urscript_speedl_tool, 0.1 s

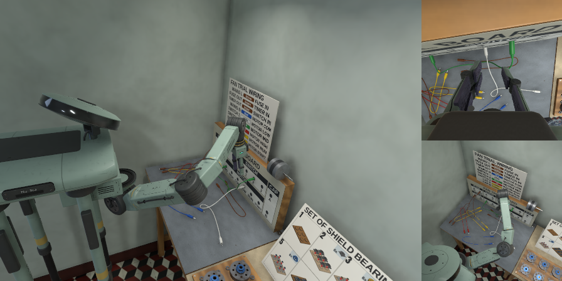R 186 663 994, 18 98 6, 29 1 -96, 41. Base. Camera 867, 3 46 89, 100 -7 0

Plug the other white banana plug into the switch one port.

speedl(in_tool([-0.103, 0.222, 0.012, -0.23, -0.06, 1.40]), a=5)
rq_move(168)
set_base([0.000, 0.000, 0.00])
